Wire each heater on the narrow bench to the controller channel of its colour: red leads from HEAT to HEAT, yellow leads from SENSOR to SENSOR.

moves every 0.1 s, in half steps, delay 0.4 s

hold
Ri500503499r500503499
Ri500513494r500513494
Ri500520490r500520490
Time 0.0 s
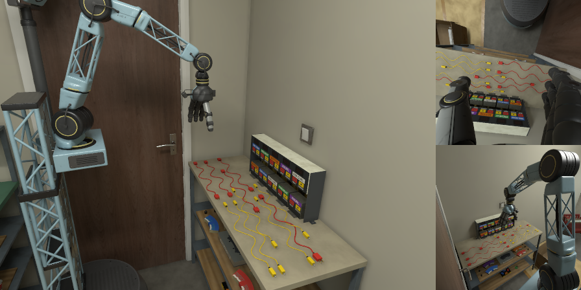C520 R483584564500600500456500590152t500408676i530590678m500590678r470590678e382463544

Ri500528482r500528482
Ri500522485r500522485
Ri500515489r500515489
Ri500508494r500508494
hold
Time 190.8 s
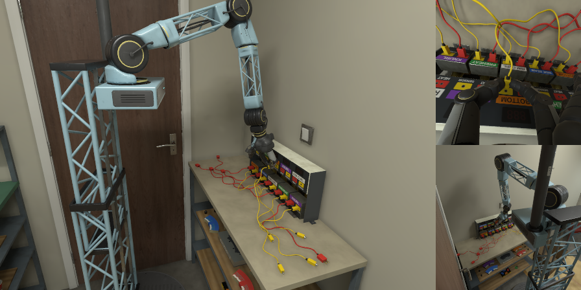C520 R569638564534593516456500590007t500481675i530625656m500512677r470624657e519463569

R520502506
R521504507
R521504507
R521504507
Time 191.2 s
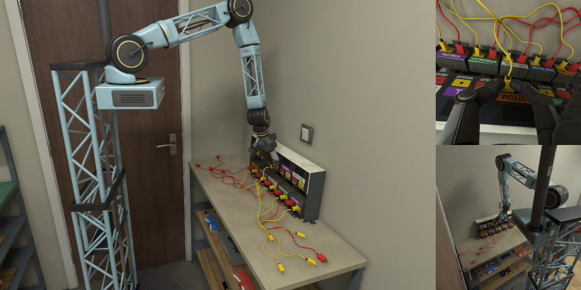C520 R572638565534593516456500590007t500482675i530625656m500512677r470624657e520463567

hold
hold
R514502503
R506502501
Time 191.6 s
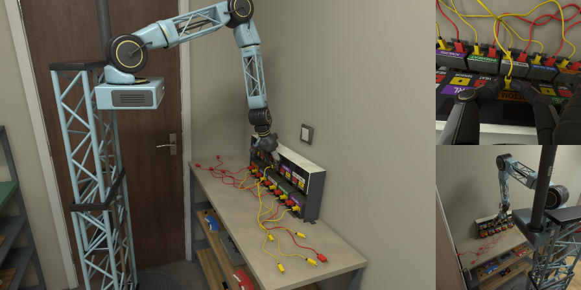C520 R573638565533593516456500590007t500482675i530625656m500512677r470624657e520463566

R501500498
R496500498
R495500497
R493500496
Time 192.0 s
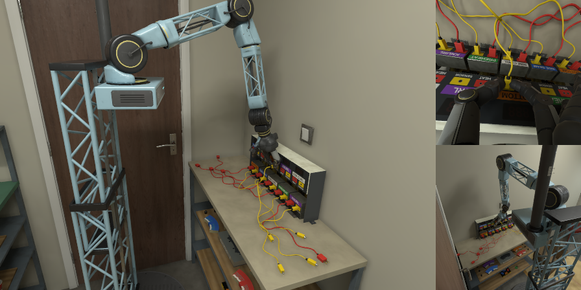C520 R573638565534593516457500590007t500482675i530625656m500512677r470624657e520463566

hold
hold
Rt500493500m500507499r500502498
Rt500489500
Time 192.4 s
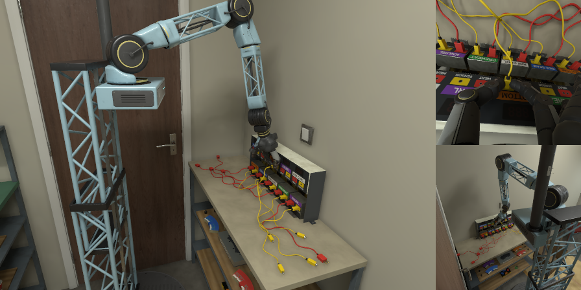C520 R572638565534593517456500590007t500482675i530625656m500512677r470624657e520463567

Rt500487500
Rt500491500m500508500
Rt500500501m500505501
Rt500504501m500502502
hold
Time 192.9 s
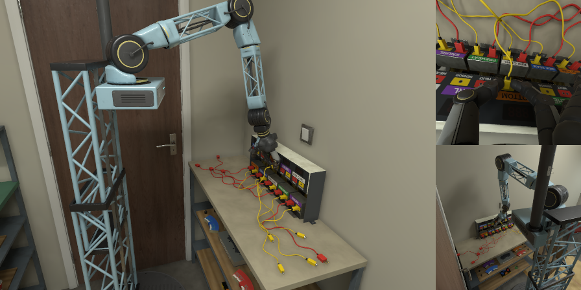C520 R572638565534593516456500590017t500476675i530625656m500516676r470626656e519463567

Rt500503500
Rt500502500
hold
hold
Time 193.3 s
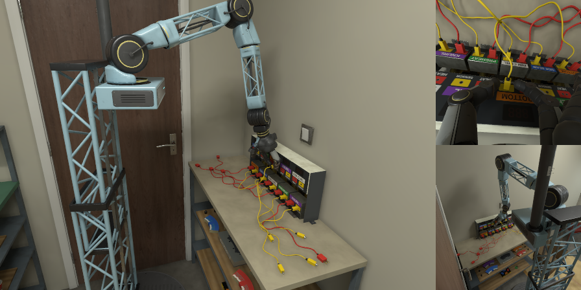C520 R572638565534593516456500590026t500473676i530625656m500522677r470626655e519463567

R493490496t500502500i500500501r500499502
R484480492
R476472481
R469470465i500499501
R467472442500504500500
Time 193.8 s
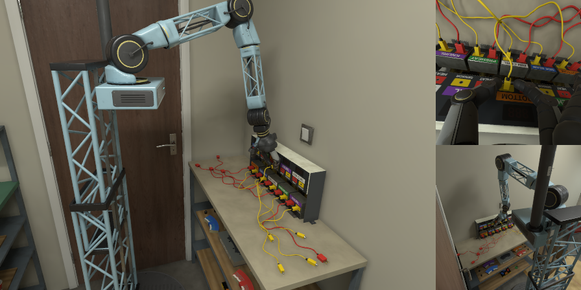C520 R571638565534593516456500590023t500475676i530625656m500521678r470626655e519463567

R469482418499512502500
R475498398499520502500
R480510388500528500500
R488520383500538500500
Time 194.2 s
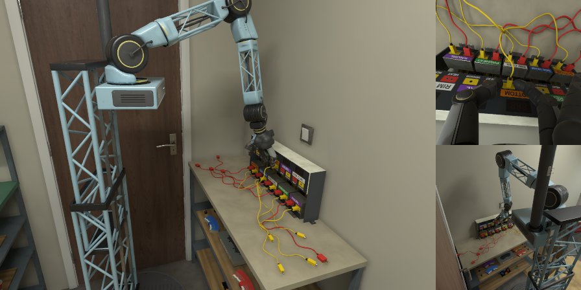C520 R566632559534592516457500590021t500477676i530625657m500521678r470625657e517457567

R490524382500542500500
R494526384500544500500
R496526383500546500500
R496528383500546500500
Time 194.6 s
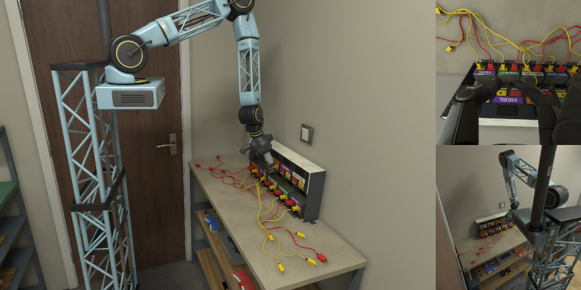C520 R561632537536593510473500596021t500477676i530625657m500521678r470625657e520456560

R498528384498544499500
R498530384497544501500
R498528384499546502500
R498528384500546500500
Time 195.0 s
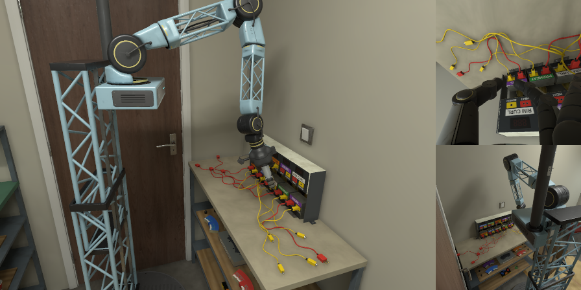C520 R560638508537593497511499599021t500477676i530625657m500521678r470625657e529465546

R498530384500544500500
R497530385498544499500
R497532385498544499500
R496536387500544500500
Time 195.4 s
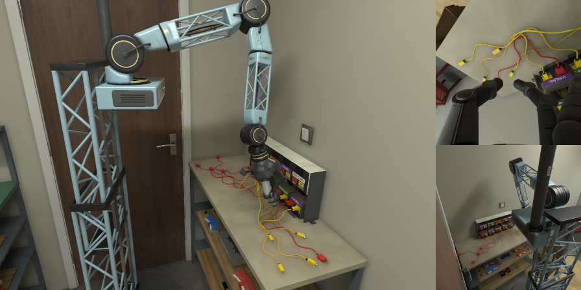C520 R560644485534593485540500592021t500477676i530625657m500521678r470625657e533470535

R494542391500546500500
R496544410498546499500
R497544433498542499500
R497542458500536500500
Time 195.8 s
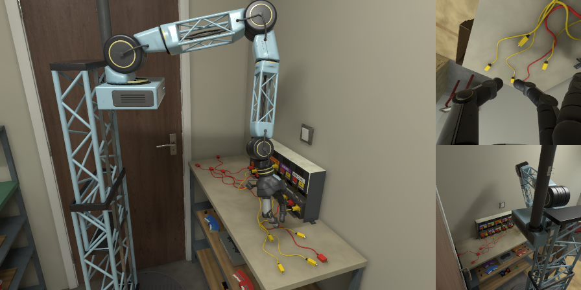C520 R560652457526593474571500570021t500477676i530625657m500521678r470625657e538479513

R499540472500528500500
R499534484497518501500
R501526494497510501500
R502516501500504500500
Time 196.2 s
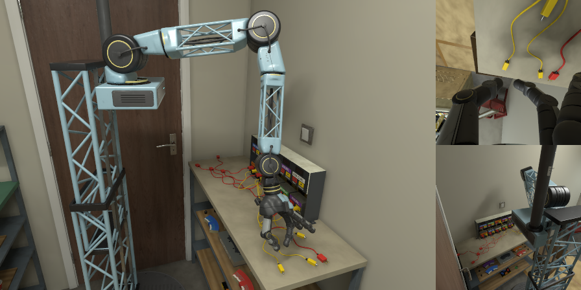C520 R559661442518593467588500547021t500477676i530625657m500521678r470625657e539487504

R498512499
R499506497
R500504500
hold
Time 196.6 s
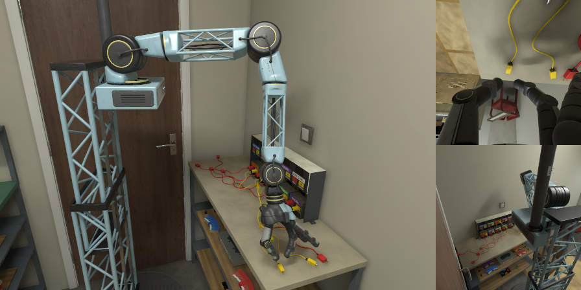C520 R559668439513593465594500535021t500477676i530625657m500521678r470625657e540496503

hold
hold
R504514502
R506528506
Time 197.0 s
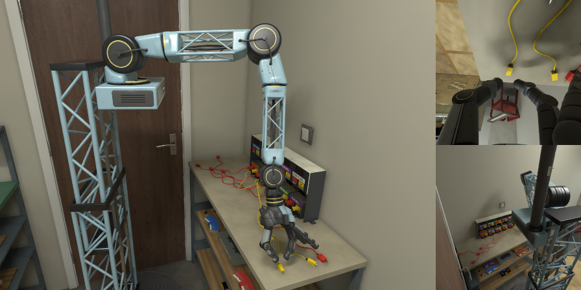C520 R559669439513593465594500535021t500477676i530625657m500521678r470625657e541497503

R504536505
R502534501
R500526500
R497520501
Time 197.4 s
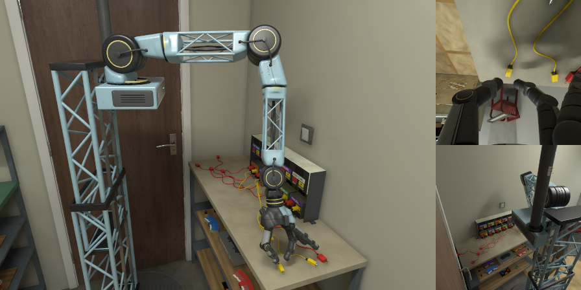C520 R559672439513593465594500535021t500477676i530625657m500521678r470625657e541500503

R502512501
R500508500
hold
hold
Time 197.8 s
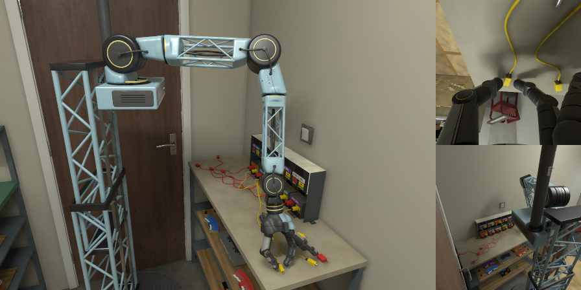C520 R559678439513593465594500535021t500477676i530625657m500521678r470625657e541505503

Rt500499500
hold
Rt500501500m500498500
Rt500504500m500495500
R499504502
Rt500504500m500495500
Rt500504500m500496500
R500504500t500504500
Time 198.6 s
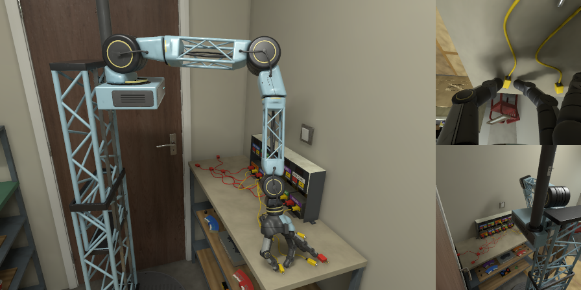C520 R560679439513593465594500535020t500477676i530625657m500520678r470625657e541507504

Rt500501500m500499500
Rt500509496i500498502m500485493r500497503
Rt500518492i500494505m500471485r500493506
Rt500524488i500491508m500464479r500493506
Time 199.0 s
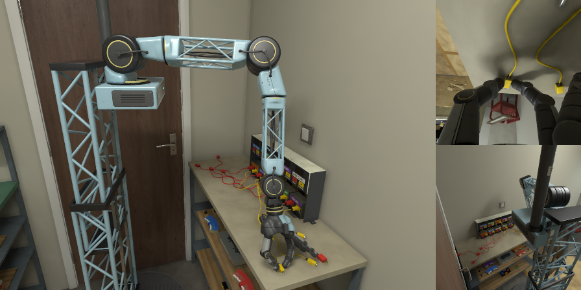C520 R559679439513593465594501535013t500480676i530625657m500515678r470625657e541507504

Rt500524488i500491507m500465480r500492506
Rt500525488i500492506r500492506
Ri500492506m500465480r500492506
R500504500i500492505r500492505
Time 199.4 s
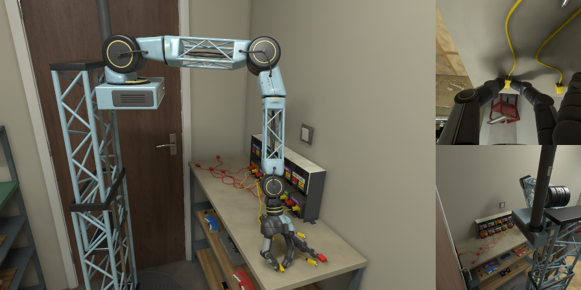C520 R559679439512593465594501535008t500481675i530621660m500512677r470621660e541507504

Rt500524489i500492505r500492505
Rr500492505
Ri500493504m500464479r500492505
hold
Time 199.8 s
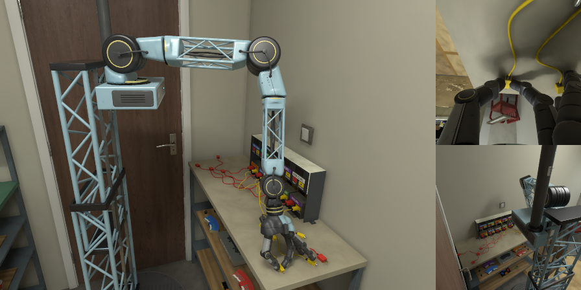C520 R559679439513593465594501535007t500482675i530613667m500512677r470613666e541507504

Ri500493504
Ri500507495r500509494
Ri500514490r500515491
Ri500514490r500515490
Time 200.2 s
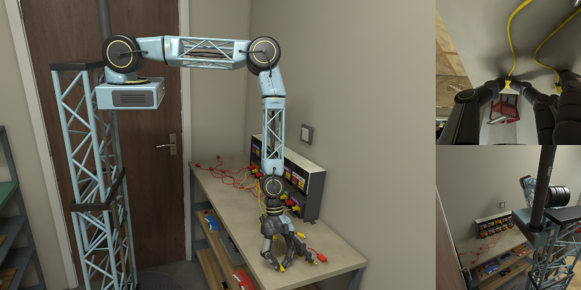C520 R560679439513593465594500535007t500482675i530608670m500512677r470604672e541507503

Ri500514489r500514490
Ri500509492r500511491
Ri500505495r500510491
Ri500502498
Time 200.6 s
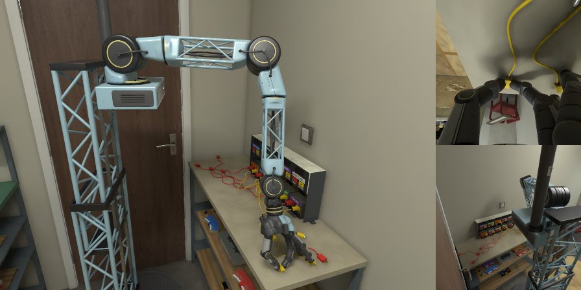C520 R560679439513593465594500535007t500482675i530615665m500512677r470611668e541507503

Rr500505495
hold
hold
R499498502
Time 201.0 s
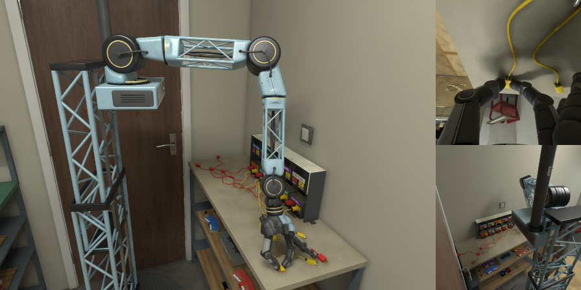C520 R560679439513593465594500535007t500482675i530625657m500512677r470622659e541507503

R498488504500498500500
R494474511500494500500
R491462518500488500500
R488452532501480498500
R483446545500474500500
R479440561500472500500
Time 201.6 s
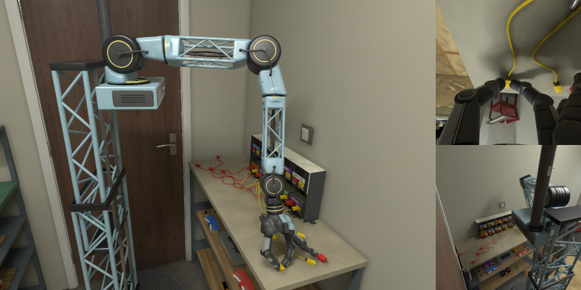C520 R559677440513593465593501536007t500482675i530626656m500512677r470623658e541506504

R477440574500472500500e493438553
R474442583500470500500
R475444591500470500500
R476446596499472502500
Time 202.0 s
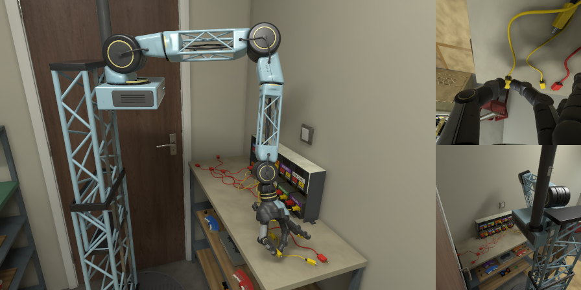C520 R556667448519593468586500551007t500482675i530626656m500512677r470623658e541496508

R476452601499472502500
R478456601500470500500
R480458602500470500500
R481462603500472500500
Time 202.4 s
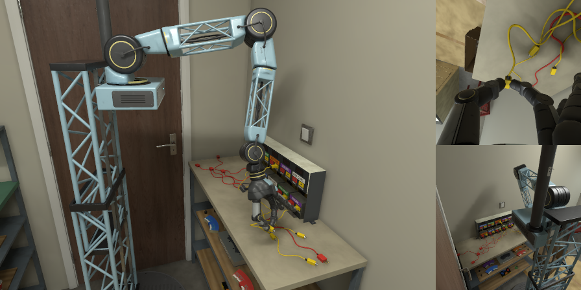C520 R551654466526593473573499569007t500482675i530626656m500512677r470623658e538483522

R485466605502472501500
R485470605501470503500
R489472607500470500500
R489476610500470500500
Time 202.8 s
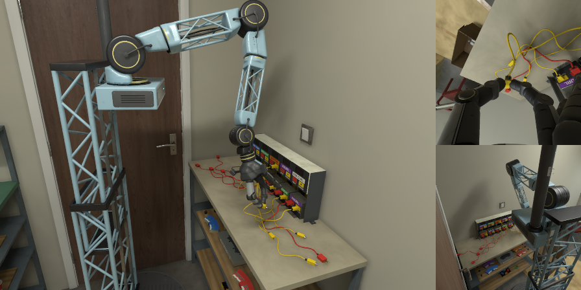C520 R546644489532593479555500583007t500482675i530626656m500512677r470623658e533473542

R493478612500470500500
R496480611500472500500
R497484609500472500500
R500488611500470500500
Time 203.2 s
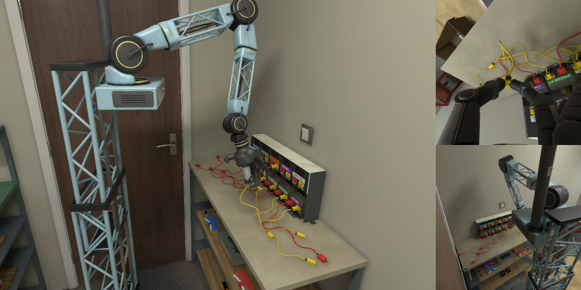C520 R543637512535593487536500593007t500482675i530626656m500512677r470623658e524466560

R505492611502470501500
R509494611502470501500
R514496609500470500500
R516502610500470500500
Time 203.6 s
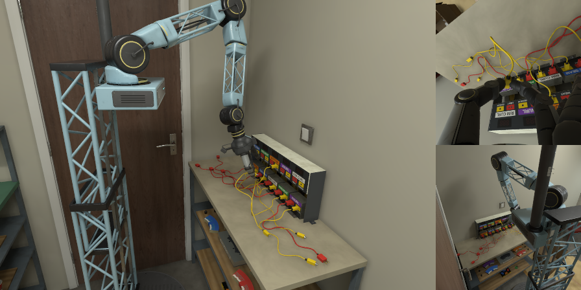C520 R542633540537593495511500599007t500482675i530626656m500512677r470623658e510460580

R522508609503470499500
R526512593503472499500
R530512572500472500500
R527512555500472500500
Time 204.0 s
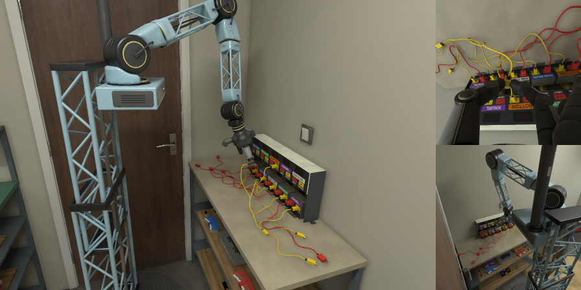C520 R544632561537593503491501600007t500482675i530626656m500512677r470623658e503458587

R526512541502474501500
R523510526503480499500
R520508513503488499500
R511506508
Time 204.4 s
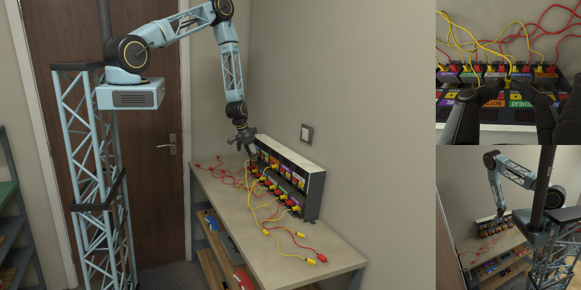C520 R549635580536593511470501595007t500482675i530626656m500512677r470623658e500459592

R507504504
R502502501500500500500
hold
hold
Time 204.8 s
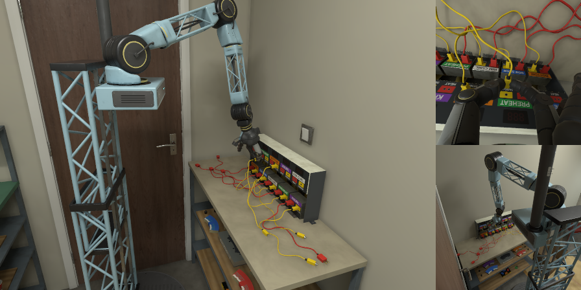C520 R554637586534593516458500591007t500482675i530626656m500512677r470623658e504462589

hold
R510500503500498500500
R517500507500496500500
R519502508
R519502508500498500500
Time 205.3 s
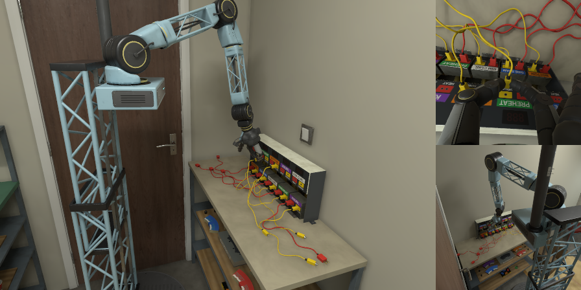C520 R554638586534593516458500591007t500482675i530626656m500512677r470623658e504462589

R519500508500498500500
R521498507500498500500
R520500504
R518500505
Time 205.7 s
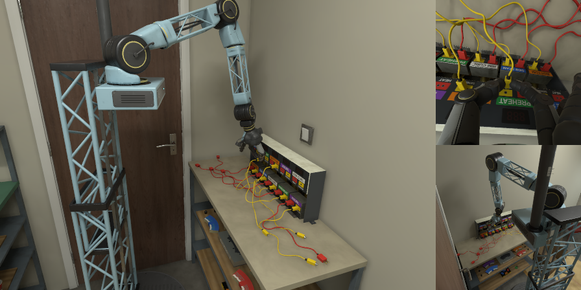C520 R558638588534593517456500590007t500482675i530626656m500512677r470623658e505462588

R516500508
R517500507
R520502506
R521504507
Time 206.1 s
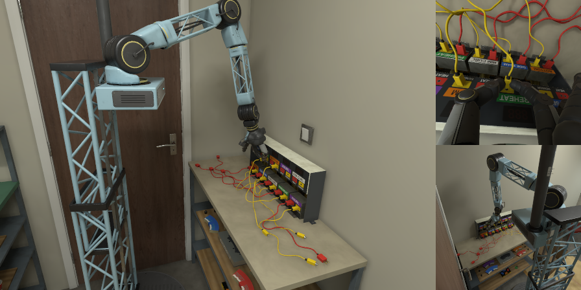C520 R562638589533593517455500589007t500482675i530626656m500512677r470623658e507463585

R523504508
R521504507
hold
hold
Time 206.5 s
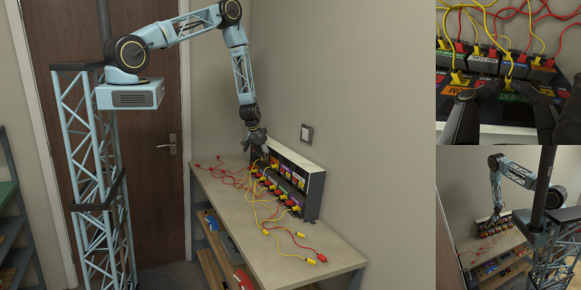C520 R564638590533593517455500589007t500482675i530626656m500512677r470623658e509463584

R513504505
R506502501
R500502500
R496502498
